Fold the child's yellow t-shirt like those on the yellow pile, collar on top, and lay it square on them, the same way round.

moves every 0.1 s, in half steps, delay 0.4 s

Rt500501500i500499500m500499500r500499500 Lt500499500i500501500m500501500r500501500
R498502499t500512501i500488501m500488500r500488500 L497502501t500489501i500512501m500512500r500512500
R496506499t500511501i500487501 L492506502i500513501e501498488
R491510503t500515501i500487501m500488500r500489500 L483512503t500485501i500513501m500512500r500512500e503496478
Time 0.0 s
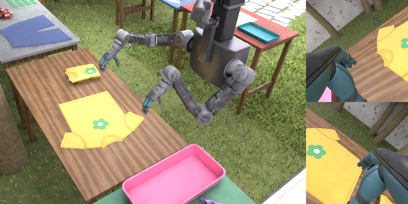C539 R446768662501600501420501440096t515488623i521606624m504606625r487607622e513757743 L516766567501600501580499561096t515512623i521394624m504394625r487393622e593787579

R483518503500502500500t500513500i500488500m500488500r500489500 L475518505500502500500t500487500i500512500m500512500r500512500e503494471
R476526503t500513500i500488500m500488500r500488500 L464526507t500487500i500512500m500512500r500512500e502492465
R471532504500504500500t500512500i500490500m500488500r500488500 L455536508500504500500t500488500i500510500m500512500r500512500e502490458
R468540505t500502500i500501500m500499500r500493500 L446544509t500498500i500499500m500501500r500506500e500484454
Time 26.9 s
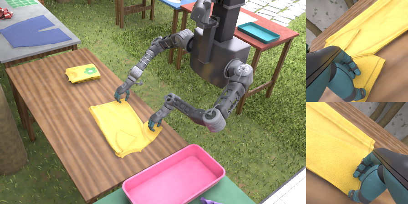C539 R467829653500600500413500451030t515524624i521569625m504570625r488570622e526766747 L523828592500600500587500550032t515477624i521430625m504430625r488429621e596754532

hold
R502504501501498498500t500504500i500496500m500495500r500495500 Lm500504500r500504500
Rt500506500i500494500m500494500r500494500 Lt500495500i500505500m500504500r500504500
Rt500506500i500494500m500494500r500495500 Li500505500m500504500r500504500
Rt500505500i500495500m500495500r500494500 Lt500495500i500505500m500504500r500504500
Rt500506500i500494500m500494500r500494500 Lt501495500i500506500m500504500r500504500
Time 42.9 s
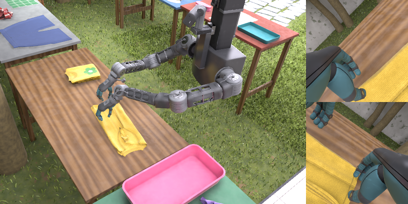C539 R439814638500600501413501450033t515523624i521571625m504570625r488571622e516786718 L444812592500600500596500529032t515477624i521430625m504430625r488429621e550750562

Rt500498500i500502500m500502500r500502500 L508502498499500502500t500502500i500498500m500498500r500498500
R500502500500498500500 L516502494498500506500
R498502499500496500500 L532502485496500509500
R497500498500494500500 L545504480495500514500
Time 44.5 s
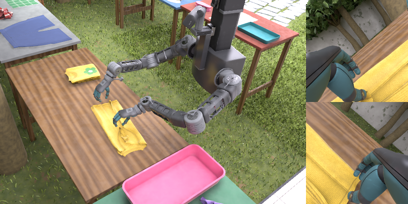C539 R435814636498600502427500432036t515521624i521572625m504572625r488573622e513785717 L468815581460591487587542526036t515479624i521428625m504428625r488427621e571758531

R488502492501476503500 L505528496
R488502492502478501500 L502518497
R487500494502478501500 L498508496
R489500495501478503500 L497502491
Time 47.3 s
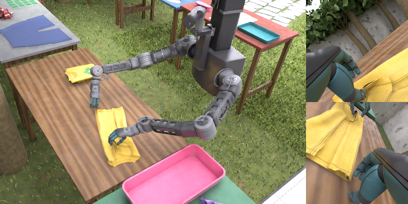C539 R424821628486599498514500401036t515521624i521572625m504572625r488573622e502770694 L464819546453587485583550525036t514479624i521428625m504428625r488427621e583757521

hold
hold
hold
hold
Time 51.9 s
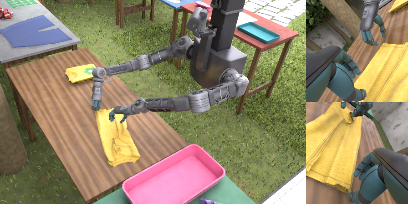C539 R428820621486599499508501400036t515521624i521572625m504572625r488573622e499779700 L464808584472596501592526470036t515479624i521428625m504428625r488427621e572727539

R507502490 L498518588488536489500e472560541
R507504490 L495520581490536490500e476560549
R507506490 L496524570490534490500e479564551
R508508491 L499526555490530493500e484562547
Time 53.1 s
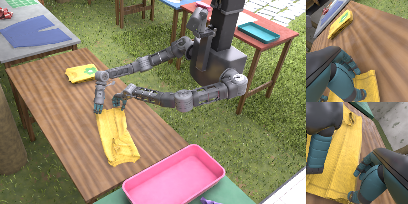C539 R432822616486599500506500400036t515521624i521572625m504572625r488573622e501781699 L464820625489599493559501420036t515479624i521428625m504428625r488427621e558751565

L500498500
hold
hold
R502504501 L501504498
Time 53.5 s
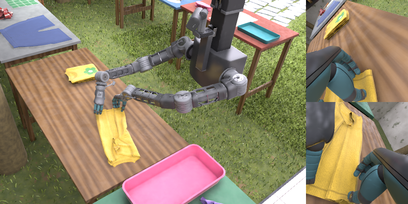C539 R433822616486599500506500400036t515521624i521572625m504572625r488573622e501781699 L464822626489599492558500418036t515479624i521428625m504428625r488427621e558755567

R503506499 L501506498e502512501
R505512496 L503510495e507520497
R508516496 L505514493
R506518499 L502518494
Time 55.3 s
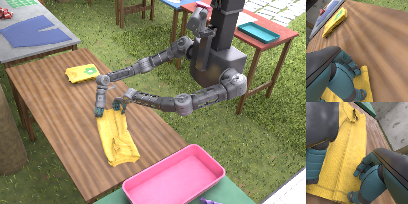C539 R434828615486599499506500400036t515521624i521572625m504572625r488572622e502783699 L464828625488599493558501418034t515479624i521430625m504429625r488428621e560760568

Rt500505500i500496500m500495500r500495500 Lt500495500i500506500m500505500r500505500
Rt500505500i500495500m500495500r500494500 Lt500495500m500505500r500505500
Rt500505500m500495500r500494500 Lt500495500i500501500m500505500r500505500
Rt500506500i500495500m500495500r500494500 Lt500494500m500505500r500505500
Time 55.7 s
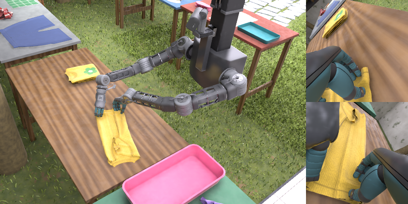C539 R433828615486599499506500400026t515527625i521567625m504566625r488564622e502783699 L464828625488599493558501418023t515473625i521434626m504436625r488435622e560760568

Rt500507500i500495500m500495500r500494500 Lt500494500i500500499m500505500r500505500
Rt500507500i500495500m500495500r500494500 Lt500494500m500505500r500505500
Rt501508499i500494500m500494500r500494500 Lt500493500m500506500r500505500
Rt501509499i500494500m500494500 Lt500493499m500506499r500505500
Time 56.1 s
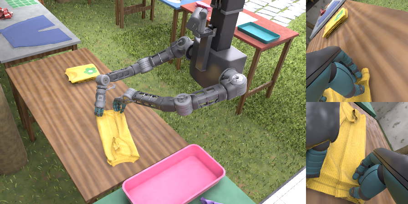C539 R433828615486599499506500400017t515531625i521563625m504561625r488557622e502783699 L464828625488599493558501418013t515468625i521437626m504442626r488441622e560760568

Rt501504499i500493499m500493499r500497499 Lt501491499i501500500m500506499r500505500
Ri500492499m500493499 Lt501492499m500506499r500505500
Ri500492499m500492499 Li500501500m500503499r500499500
Ri500492499 Lt503478491i499511497m500508496
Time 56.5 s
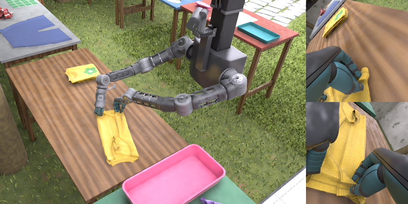C539 R433828615486599499506500400008t514535626i521559626m504556626r487550622e502783699 L464828625488599493558501418006t514463625i521436625m504447626r488447622e560760568

Rt501509498i500495498m501496498 Lt505463480i499520493m501513492r500498500
R502510504t503527490i499486494m501492495 Lt507457472i499524490m502516490
Rt505542480i498478489m501488492 Lt506459474m502516491
Rt507548473i497473486m501485491
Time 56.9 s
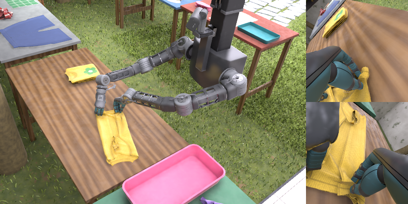C539 R433828615486599499506500400004t515535626i521554627m504552627r487547621e502783699 L464828625488599493558501418003t514460626i521436625m504449627r488452622e560760568

hold
Rt506546473
hold
Rt507546473
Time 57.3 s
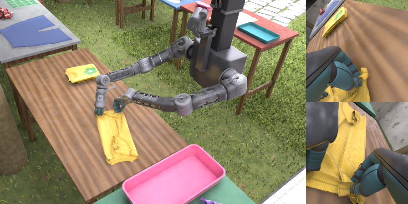C539 R433828615486599499506500400001t515536625i522552626m505551627r487547621e502783699 L464828625488599492558501418000t515455624i517439624m503450626r488450622e560760568

Rm500483490
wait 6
R503506502 L506506499
R503504502 L506504499
R503498502 L506500499
R502492501 L504494501
R501486503 L502488501
R495482507 L495482507502500501500
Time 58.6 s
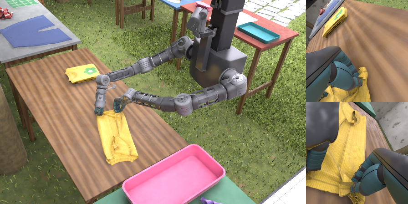C539 R433828615486599499506500400000t515537625i521553626m505552627r487547621e502783699 L464828625488599492558500418000t516455624i516440624m504449626r488450622e560760568

R485480521500498500500 L485482521503498502500
R475482536 L476484539505496503500
R468484546500496500500 L468484551507496505500
R469484544500496500500 L468480551505496506500
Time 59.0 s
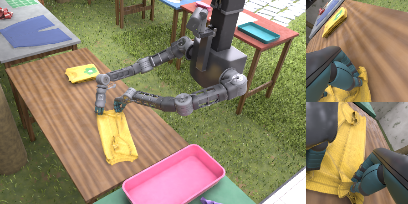C539 R434827615486599499506500400000t515537625i521553626m505552627r487547621e502783699 L464827625489599492558500418000t516455624i516440624m504450626r488450622e560759567

R479476527 L482476529505498506500
R494468505 L495470504507498505500
R506460485501500503500 L505462482507498505500
R510456475 L510454475507500505500e510482444
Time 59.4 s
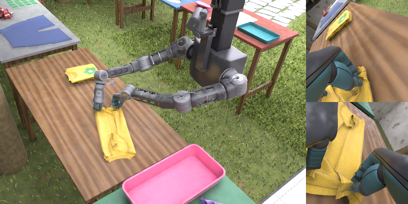C539 R430823621486599499508500400000t515537625i521553626m505552627r487547621e500781701 L460823632487599495559504420000t516454624i516439624m504450626r488450622e558759574

R510454471 L512452472507500505500e513478439
R512452469499498502500 L512454469507500505500e511480445
R513452463 L514456466507500505500
R516456463499500502500 L516456463507500505500
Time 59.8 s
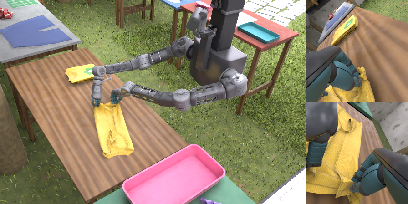C539 R427817624485599499508500400000t515537625i521553626m505552627r487547621e499778702 L458817634483599499560509421000t516454624i516439624m504450626r488450622e557757573

R517456458 L518458456507500505500
R516460455 L517460454507500505500
R517462451501500503500 L518462452505502503500
R518466452 L518466452505502503500
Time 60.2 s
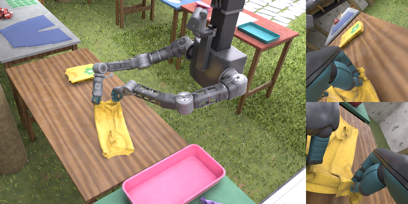C539 R430807617484599499509500400000t515537625i521553626m505552627r487547621e498776699 L460807628480598504560515421000t516454624i516439624m504450626r488450622e560753561

R520468450499500502500 L520470450505500503500
R518472452499500502500 L520474450505500503500e532494454
R516478455 L517478454505500503500
R514482461 L516482460505500503500
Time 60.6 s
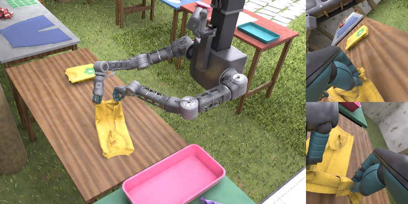C539 R433799608483599499509500400000t515537625i521553626m505552627r487547621e496773694 L463798619476597508559521422000t516454624i516439624m504450626r488450622e565752550

R513486467 L512488469
R510492475499500502500 L510490475503500499500
R507496483 L507494483503500499500
R505496489 L505498489502500501500
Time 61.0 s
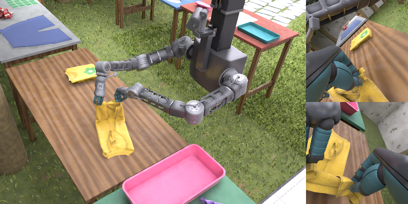C539 R436793598482598498509500400000t515537625i521553626m505552627r487547621e495771688 L467793609473596511558525423000t516454624i516439624m504450626r488450622e571751541

hold
hold
hold
hold
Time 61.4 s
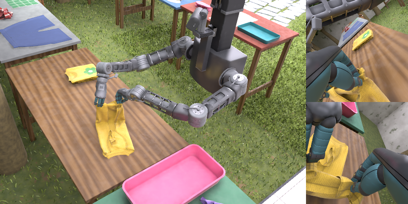C539 R439791593481598498509500400000t515537625i521553626m505552627r487547621e495770684 L469790603473595513558527423000t516454624i516439624m504450626r488450622e575752537

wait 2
R499500497 L501500496
R501500491 L501500491
R502500482 L502500482502500501500
R505500475501500503500 L504500473504500501500
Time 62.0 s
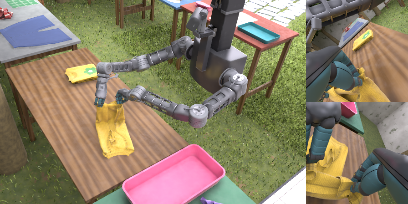C539 R439790592481598498509500400000t515537625i521553626m505552627r487547621e495770684 L469790603472595513558527423000t516454624i516439624m504450626r488450622e575752536

R507500466 L505500465504500501500
R509500458498500503500 L508500457504502501500
R511500449498500503500 L511498449504502501500
R514500444497500505500 L514500444506500502500e529508476
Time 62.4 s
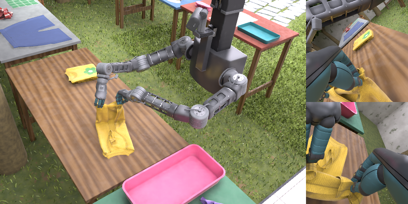C539 R439790590481598498509500400000t515537625i521553626m505552627r487547621e495770682 L470790601472595514558528424000t516454624i516439624m504450626r488450622e576752535

R516500441497500505500 L514500441506500502500
R516502441498500506500 L515502440506502502500
R516506441498500506500 L515508443507502500500
R517514444497500505500 L518514442507502500500
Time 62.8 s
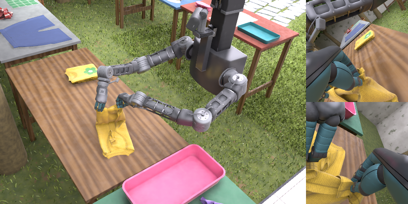C539 R441790581478598497509499400000t515537625i521553626m505552627r487547621e496769676 L471790592472594517557531424000t516454624i516439624m504451626r488450622e580755532

R519526445495500504500 L520524443507500500500
R520534446497500505500 L520532443508500503500
R520538446497500505500 L519540448508502503500
R519540448497500505500 L517540446506502502500e523522494
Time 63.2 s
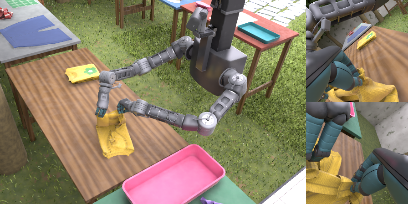C539 R444791569475597496509498400000t515537625i521553626m505552627r487547621e498767668 L474791580471593522556535425000t516454624i516439624m504451626r488450622e586758528

R517542451 L516542448506502502500e519518496
R516544453498500503500 L515542450506502502500
R516546455497500505500 L515548454507502500500
R517550458497500505500 L514548459507502500500
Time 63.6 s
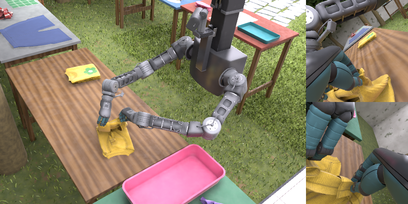C539 R448798557472596493509496401000t515537625i521553626m505552627r487547621e502767660 L478798568470591527555540427000t516454624i516439624m504451626r488450622e592764526

R513550463 L513550463506502499500
R511548466498500503500e518490474 L509546465506500499500
R508542474496502502500e511490481 L506542470506500499500
R505536482496502502500i497472485e508492481 L505536479
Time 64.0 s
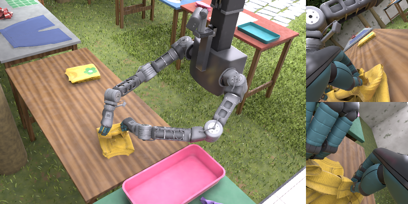C539 R451807548469595491509494401000t515537625i521553626m505552627r487547621e506767653 L481807558470590532554544428000t516454624i516439624m504451626r488450622e595768526

R505528486e511492484 L505530486503502499500
R505524489499500502500e509494487 L504524491
R503514492e504494491 L501516491501502498500
R499508497499500502500e500496493 L501508496
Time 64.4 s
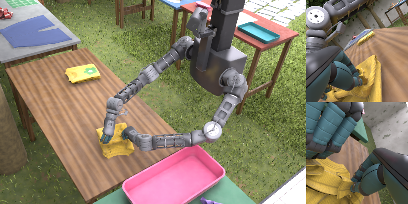C539 R453817541468594490508492401000t515537625i521553626m505552627r487547621e510766647 L483817552471589536554546430000t516454624i516439624m504451626r488450622e595773528

Re499498497
R501502498
L500502500
hold
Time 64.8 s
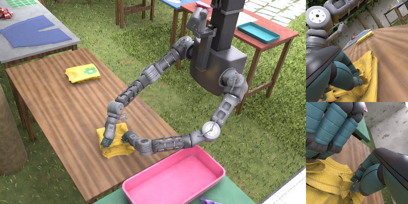C539 R454821539467594489508492401000t515537625i522553626m505552627r487547621e512765644 L484821550472588537553547429000t516454624i516439624m504451626r488450622e594774530

hold
hold
R500500500
hold
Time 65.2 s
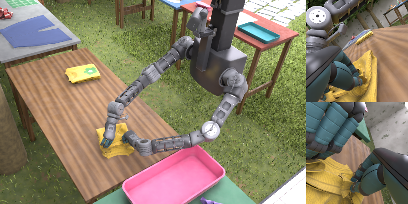C539 R454821539466594489509491401000t515537625i522553626m505552627r487547621e512764643 L484821550472588537553547429000t516454624i516439624m504451626r488450622e593774531

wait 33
Rt506545474i496473486m501484491 L501500498t505463476m501513492
R501500498t504533484i497482492m500491494r499506501 L501500496t503475486i504516494m500505496r500495500
R501500496498500499500t501508495i499502498m500506497r499515501 L502500494t500500497i504504498m500492499r500488500
R502500494t500488500i499515500m501516500r500519501e497492501 L502500494t498519501i503495501m500480502r500485500
R502500494497500501500t499483500i498517500m501515500r501513500e494494501 L503500492t496523501i501493501m500481501r500490499
R501500496497500501500t500481501i497516498m500515500r501510499e497496501 L503500492t497523502i501491502m500485501r500491500
R502500494496500499500t500491500i499506499m500507500e502496497 L503498492t499509500i501496500m500495499
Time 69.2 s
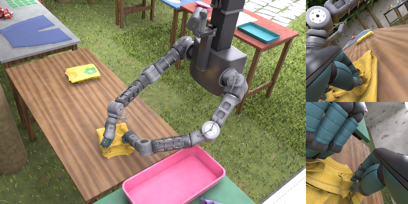C539 R454821539466594489509491401000t515539625i523553626m503550626r487548621e512764643 L484821549472588537553547429000t517454623i517439624m504451625r488449622e593774531

R502500494t500498500i499501499m500503500e502496497 L504500491m500499500
R503500492496500499500t500502500e502498494 L502500489t501498500
R503500492i500498500m500499500e503496495 L504500488
R504500491496500499500t500501500e505496493 L505498486
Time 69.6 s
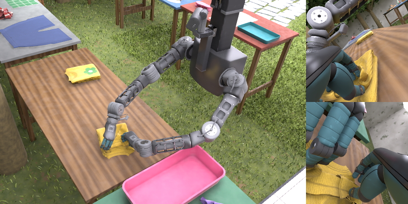C539 R454821538467593487509490401028t515526624i522569626m504567625r487566622e512763643 L484821548472588537553547429026t515474624i521433625m504433625r487435621e593774530

R504498488496500499500e507492493 L507498483
R506496485493500500500 L506496480
R504490483493500500500 L508492478
R506484485493498500500 L506484477
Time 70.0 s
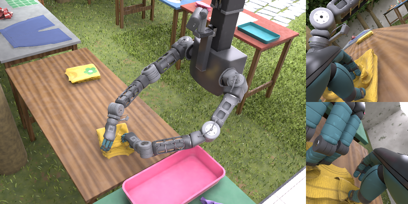C539 R455821536467593485508487401031t515524624i521570625m504570625r488569621e512762642 L485821546472588537553547429028t515475624i521432625m504431625r487431622e593773530

R506478485493500500500 L508480478
R509472487493500500500e483494515 L506474480
R514468490494500498500e473490525 L506468485
R517466497 L504462488
